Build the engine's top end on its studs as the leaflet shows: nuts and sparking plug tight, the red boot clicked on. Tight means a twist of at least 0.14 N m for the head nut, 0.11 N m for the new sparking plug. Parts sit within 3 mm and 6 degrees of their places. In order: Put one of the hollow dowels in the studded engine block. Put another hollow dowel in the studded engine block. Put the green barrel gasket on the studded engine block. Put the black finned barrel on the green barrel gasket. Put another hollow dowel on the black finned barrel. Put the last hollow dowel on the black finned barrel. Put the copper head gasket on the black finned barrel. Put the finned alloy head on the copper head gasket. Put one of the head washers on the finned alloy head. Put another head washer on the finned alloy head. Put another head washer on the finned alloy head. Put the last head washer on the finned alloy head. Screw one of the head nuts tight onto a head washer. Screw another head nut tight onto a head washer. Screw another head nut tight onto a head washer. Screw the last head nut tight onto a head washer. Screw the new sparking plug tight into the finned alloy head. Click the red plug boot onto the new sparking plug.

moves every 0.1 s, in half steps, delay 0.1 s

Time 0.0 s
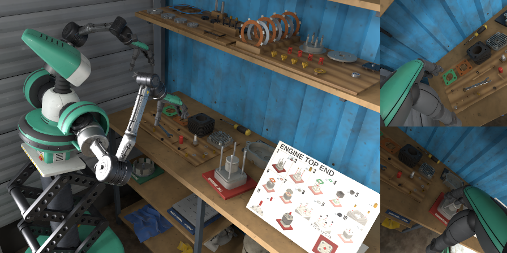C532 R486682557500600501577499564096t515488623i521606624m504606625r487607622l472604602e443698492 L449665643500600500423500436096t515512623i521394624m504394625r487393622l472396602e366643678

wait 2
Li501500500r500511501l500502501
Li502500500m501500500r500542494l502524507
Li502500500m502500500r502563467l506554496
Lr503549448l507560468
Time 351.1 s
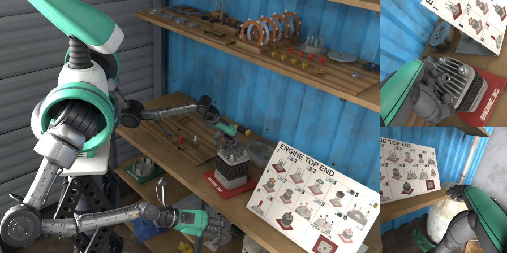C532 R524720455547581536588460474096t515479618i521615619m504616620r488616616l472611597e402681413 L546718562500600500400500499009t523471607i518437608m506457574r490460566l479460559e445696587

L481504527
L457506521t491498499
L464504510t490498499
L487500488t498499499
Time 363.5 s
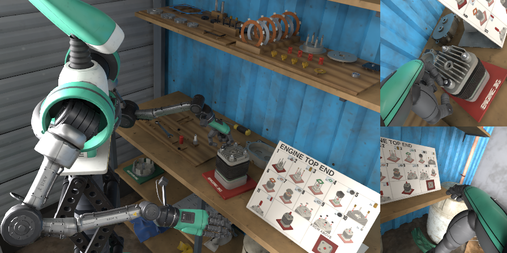C532 R524719456547581536588460474096t515479618i521615619m504616620r488616616l472611597e402681413 L540720565500600500401500487009t517470606i518436607m506457574r490460566l479460559e439699587

L514500483502432499500e540486492
L514500486502438499500e545478504
L510500494502452499500e537484497
L506498498500474500500e520492493
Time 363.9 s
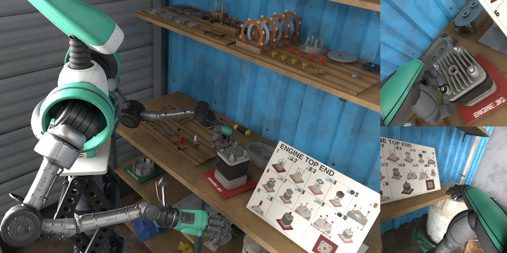C532 R525720455547581536588460474096t515479618i521615619m504616620r488616616l472611597e402681413 L542720563500600500415500447009t517470606i518436608m506457574r490460566l479460559e447696586

L502498499500490500500i500499500
hold
hold
L498500501500502500500t500498500i500503500
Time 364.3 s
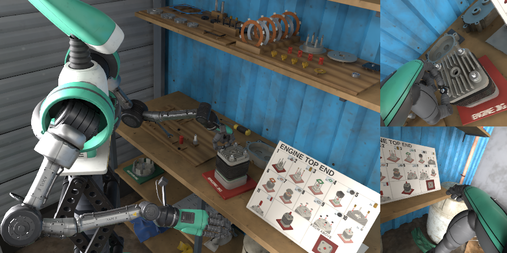C532 R524720456547581536588460474096t515479618i521615619m504616620r488616616l472611597e402681413 L543720562500600500417500444009t517470606i518435608m506457574r490460566l479460559e448695585

L497502503t500497499i500503499
L498502504500502500500t500498500i500502500
Lt500497500i500505500
Lt500497501
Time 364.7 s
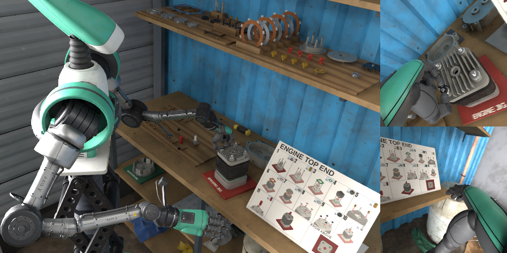C532 R524720456547581536588460474096t515479618i521615619m504616620r488616616l472611597e402681413 L542720563500600500417500445006t517468606i518438608m506457574r490460566l479460559e448696586

Li500505500
Lt500502500i500503500
Lt501494496i501507496m500500499r500500499l500500499
Lt502486492i503514491m500500497r500500497l500500497
Lt502481489i504518487m500500497
L499498498m500500497r500500497l501500498
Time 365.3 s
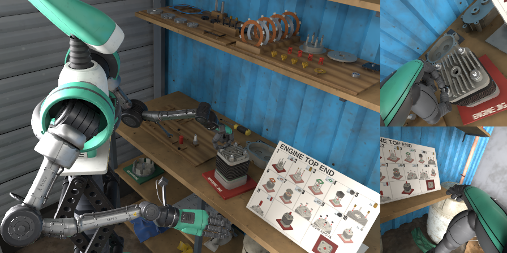C532 R524720456547581536588460474096t515479618i521615619m504616620r488616616l472611597e402681413 L542720563500600500417500445002t518466606i519442608m506456572r491460564l479460557e448695586

Lt502480489i504520487m500500497r500500497l501499498
Lt502481488m500500497l501499498
Li504520486m500500497r500500497l500500498
L499500498500504500500m500500497l500500498
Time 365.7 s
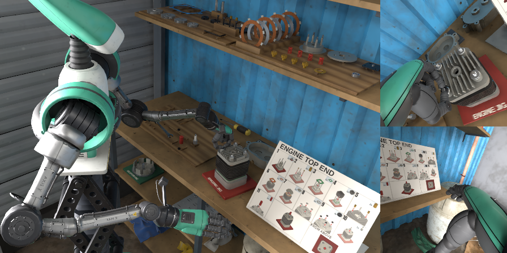C532 R524720456547581536588460474096t515479618i521615619m504616620r488616616l472611597e402681413 L542720563500600500417500445001t517465606i518442609m506456567r491460560l479460554e448695586

L500502500500516500500m500500497r499499497l500500498
L500502500500528500500
L497508500501534502500t502481489i503517489m500500497l500499498
L497510500500536503500m500499497
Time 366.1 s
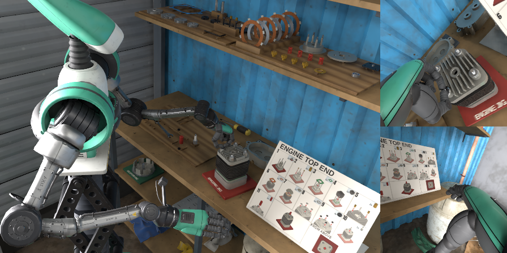C532 R524720456547581536588460474096t515479618i521615619m504616620r488616616l472611597e402681413 L543719563501600500410501456000t518463605i519445607m507456565r490460558l478459552e447695588

L498510501500538503500
L498510501500536500500r500498499
L498510501500524500500
hold
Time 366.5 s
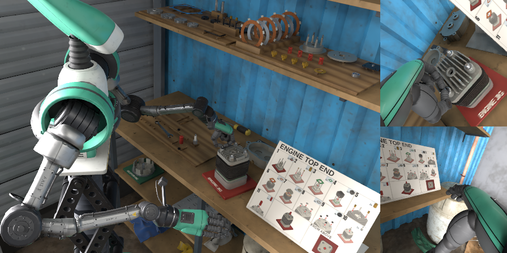C532 R524720456547581536588460474096t515479618i521615619m504616620r488616616l472611597e402681413 L543719563501600500402501480000t520463606i519445607m507455563r491459557l477458551e445694594

hold
L500512500501514502500
L500512500501528502500
L500512500500534503500
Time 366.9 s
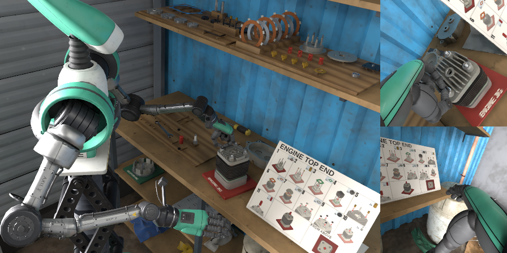C532 R524720456547581536588460474096t515479618i521615619m504616620r488616616l472611597e402681413 L543719563501600500401501488000t520463606i519445607m507455563r491459556l477458551e444694596

L498512501500532503500
L498512501501520502500
L498512501501508502500
hold
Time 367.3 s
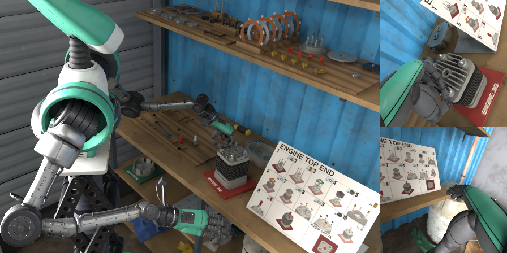C532 R524720456547581536588460474096t515479618i521615619m504616620r488616616l472611597e402681413 L543718563501600500400501506000t520463606i519445607m507455563r491458556l477458551e444692600

hold
L500512500501514502500t499482488i504518487r499498500
L500512500501528502500
L500512500500534503500
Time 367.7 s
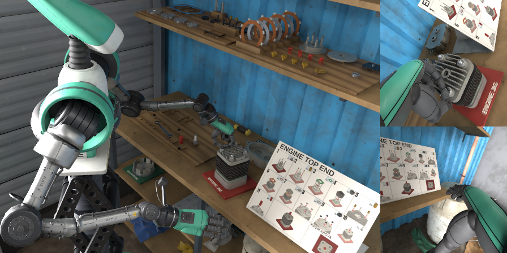C532 R524720456547581536588460474096t515479618i521615619m504616620r488616616l472611597e402681413 L543718563501600500401501512000t520463606i519445607m507455562r491458556l477458551e444692601

L498512501500532503500
L498512501501520502500
hold
L498512501501502502500
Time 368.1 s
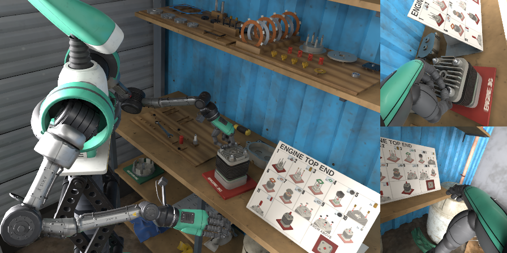C532 R524720456547581536588460474096t515479618i521615619m504616620r488616616l472611597e402681413 L543718563501600500404501529000t520463606i519445607m507455562r490457556l477458551e444690604

hold
L498512501501504502500
L498512501501514502500
L500512500501526502500
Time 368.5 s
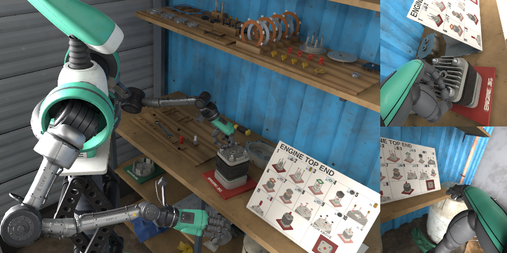C532 R524720456547581536588460474096t515479618i521615619m504616620r488616616l472611597e402681413 L543718563501600500406501533000t520463606i519445607m507455562r490457556l477458551e444689605

L500512500500534503500
L498512501500532503500
L498512501501522502500
hold
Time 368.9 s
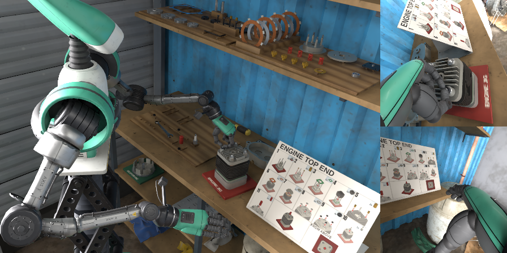C532 R524720456547581536588460474096t515479618i521615619m504616620r488616616l472611597e402681413 L543718563501600499414501551000t520463605i519445607m507455562r490457556l477458551e446687607

hold
hold
L498512501501514502500
L498512501501528502500
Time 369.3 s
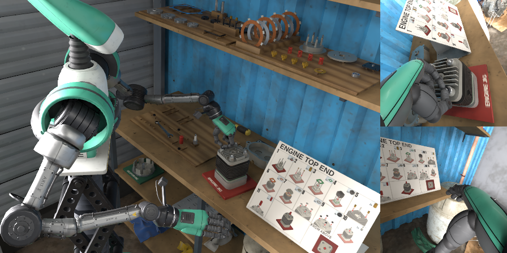C532 R524720456547581536588460474096t515479618i521615619m504616620r488616616l472611597e402681413 L543718563501600499415501553000t520462605i519445607m507455562r490457556l477458551e446687607

L498512501501534502500
L498512501501532502500
L498512501501520502500
hold
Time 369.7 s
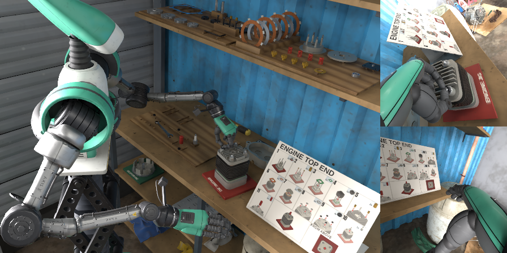C532 R524720456547581536588460474096t515479618i521615619m504616620r488616616l472611597e402681413 L544718563501600499428501570000t519462605i519445607m507455562r490457556l477459551e449685608

Lt499483488
L497512503503502503500
hold
hold
L501500502500500500500
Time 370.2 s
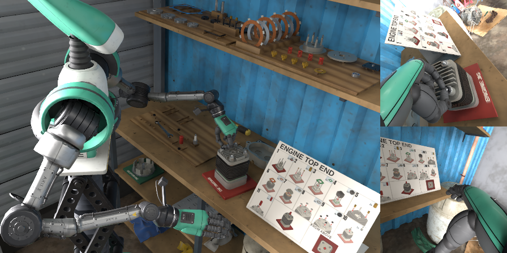C532 R524720456547581536588460474096t515479618i521615619m504616620r488616616l472611597e402681413 L544718563501600500430501571000t519462605i519445607m507455562r490457556l477459551e450684607

hold
hold
hold
L500500500
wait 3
Lt500484490
Lt500492495i502509495l501500500
Lt500501500i500501500l500500501
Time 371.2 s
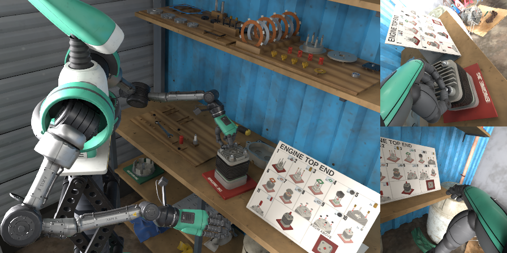C532 R524720456547581536588460474096t515479618i521615619m504616620r488616616l472611597e402681413 L544718563501600500430501571000t518462606i519445607m507455562r490457556l477459551e450684607

Li499499500l500500501
Lt500502500i499498500l501500500
Lt500503500i499497500l501500500
Lt500504500i499495500
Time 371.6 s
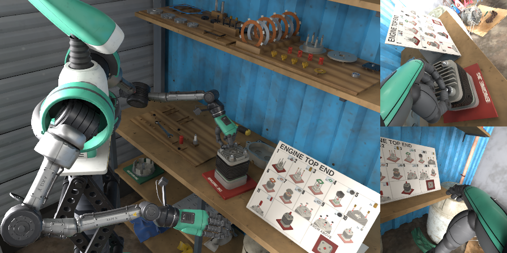C532 R524720456547581536588460474096t515479618i521615619m504616620r488616616l472611597e402681413 L544718563501600500430501571000t518463606i519445607m507455563r490457556l476459552e450684607

Lt500505500i499492500m500501504r500502503l501502502
Li499492501m500502507r500501503l501500503
Li499495501m500502508r500502506l501501505
Lt500501501i500499501m500500506r500500504
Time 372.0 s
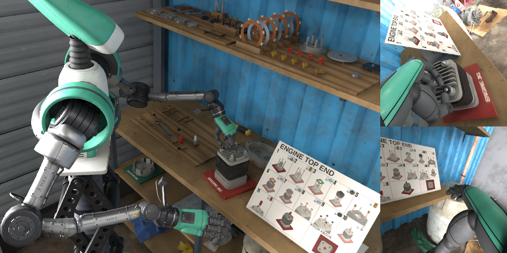C532 R524720456547581536588460474096t515479618i521615619m504616620r488616616l472611597e402681413 L544718563501600500430501571007t518469606i518436607m507457568r490458559l477460554e450684607

Lm500499504r500500503l501500503
Li500501500m500499503r500500502l501500502
Lr500500502
hold
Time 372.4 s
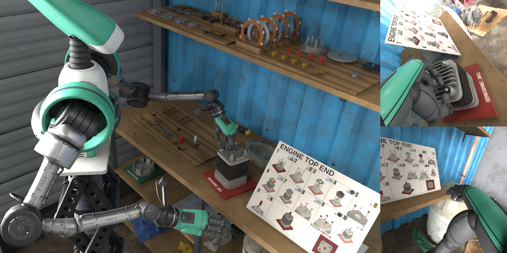C532 R524720456547581536588460474096t515479618i521615619m504616620r488616616l472611597e402681413 L544718563501600500430501571008t518470607i518436608m507456574r490458564l478460558e450684607

Lt500501500r500501501l500500501
L498502501500490500500r500501501
L497508503501476502500l501501501
L496508501501458502500r500501501
L494502500500438500500
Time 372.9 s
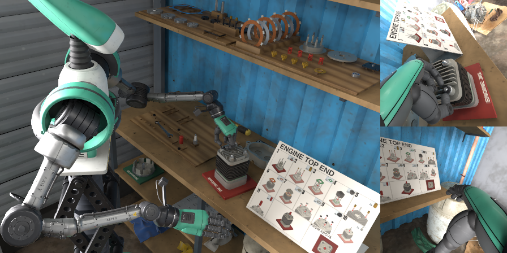C532 R524720456547581536588460474096t515479618i521615619m504616620r488616616l472611597e402681413 L544719563500600500424500565009t518470607i518436608m507456574r490459565l478461559e449685607

L496496498502428499500
L497496497502424499500
L499498498502424499500
L499502498502424499500
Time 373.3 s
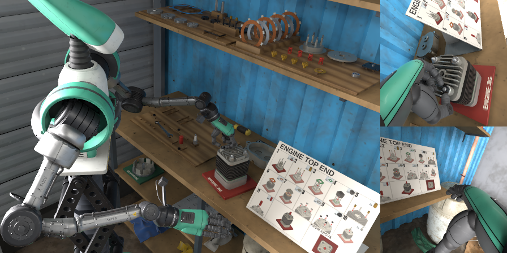C532 R524720456547581536588460474096t515479618i521615619m504616620r488616616l472611597e402681413 L543719563500600500402500522009t518470607i518436608m507456574r490460566l479461560e444690604

L499506498503424500500
L496508498503424500500
L496506498503434500500
L499504498503450500500
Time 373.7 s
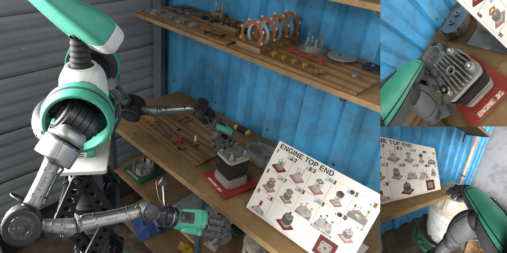C532 R524720456547581536588460474096t515479618i521615619m504616620r488616616l472611597e402681413 L542720563500600500408500462009t518470607i518436608m507456574r490460566l479461560e446695590

L499504498501468502500
hold
hold
hold
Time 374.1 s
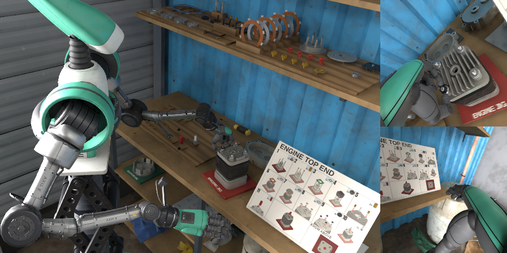C532 R524720456547581536588460474096t515479618i521615619m504616620r488616616l472611597e402681413 L542721563499600500417499445009t518470607i518436608m507456574r490460566l479461560e447695587

hold
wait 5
L502498499500500500500t500498500i500502500
L503494497500498500500t500497499i500502499
Lt500490496i501508496m500500498r500499498l500499498
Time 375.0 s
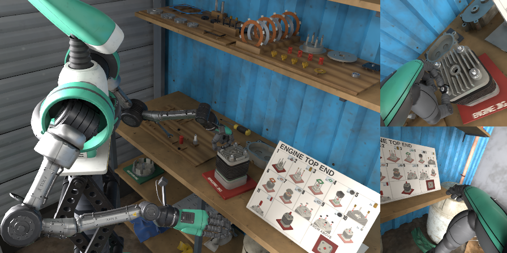C532 R524720456547581536588460474096t515479618i521615619m504616620r488616616l472611597e402681413 L542721563499600500417499445008t518470607i518437608m507456574r490460566l479461560e448695587

Lt499499500i500502500m499500500r500499500l500499500
L501498502t500502501r500500501
Lt501496498i501505498m499500500r500500499l500501500
Lt502486493i503513493m500500497r500500497l500500497
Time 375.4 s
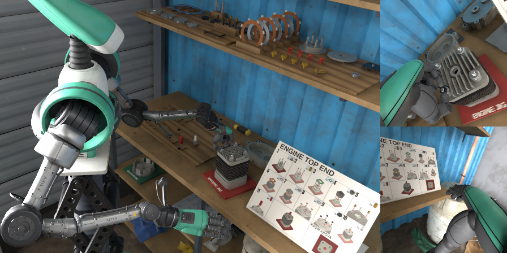C532 R524720456547581536588460474096t515479618i521615619m504616620r488616616l472611597e402681413 L542720563499600500417499444003t518467606i518441607m506456573r490460566l479461559e448695586

Lt503480489i504517490
Lt502482489m501500497r500500497l501499497
Lt502480488i502517489m500500497r500500497l501499498
Lm500500497l501499498
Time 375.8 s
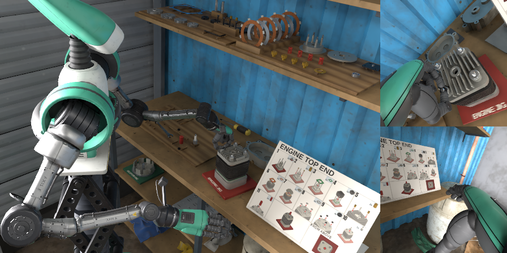C532 R524720456547581536588460474096t515479618i521615619m504616620r488616616l472611597e402681413 L542720563499600500417499444002t517465606i518442607m506456570r490460562l479460556e448695586

Li504518488m500500497r500500497l500500498
L500500500500502500500m500500497l500500498
L501502502500514500500
L501502502500528500500m500500497r500499498l500499498
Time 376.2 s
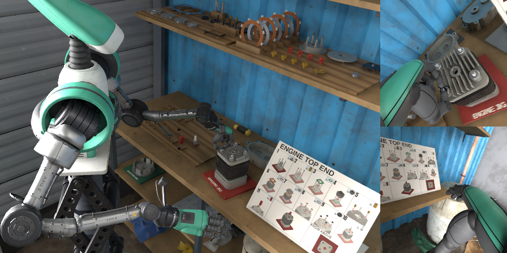C532 R524720456547581536588460474096t515479618i521615619m504616620r488616616l472611597e402681413 L542720563499600500416499446001t518465606i518441607m506456566r490460559l479460553e448695586

L501504502500536500500
L501504502500538500500
L501504502500538500500m500499499r499499499l500499499
L501504502500534500500
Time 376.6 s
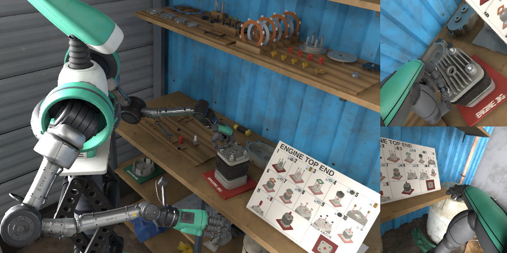C532 R524720456547581536588460474096t515479618i521615619m504616620r488616616l472611597e402681413 L542720563500600501405500468001t519465606i518441607m506456563r490459557l478459552e446695592

L501504502500522500500
Lr500499499
hold
hold
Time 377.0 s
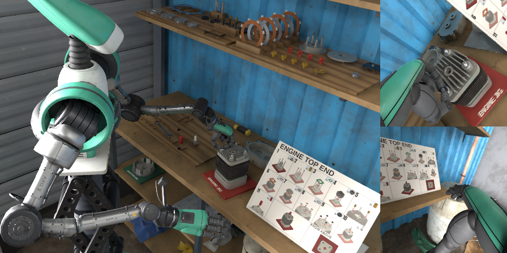C532 R524720456547581536588460474096t515479618i521615619m504616620r488616616l472611597e402681413 L542720563500600501402500481002t519465606i518441607m506455563r490458556l478458551e445694595

L501504502498514501500
L501504502498528501500
L501504502500534500500
L501504502500532500500
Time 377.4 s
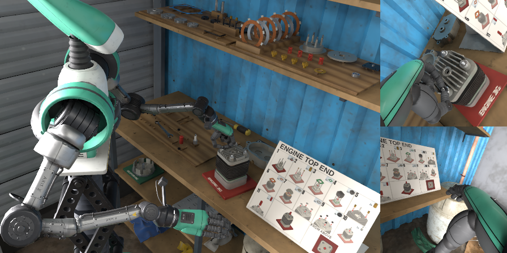C532 R524720456547581536588460474096t515479618i521615619m504616620r488616616l472611597e402681413 L543720563500600501400500496002t519465606i518441607m506455563r490457556l478458551e444693598

L501504502500520500500
hold
hold
L500504500498514501500
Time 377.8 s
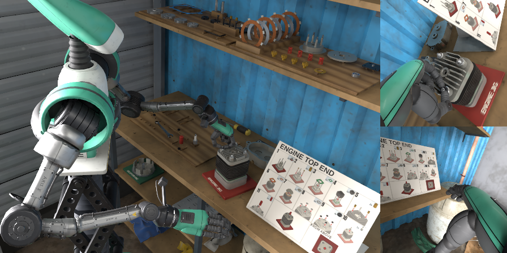C532 R524720456547581536588460474096t515479618i521615619m504616620r488616616l472611597e402681413 L543720563500600501400500505002t519465606i518441607m506455563r490457556l478458551e444692600

L500504500498526501500
L500504500500520500500
hold
hold
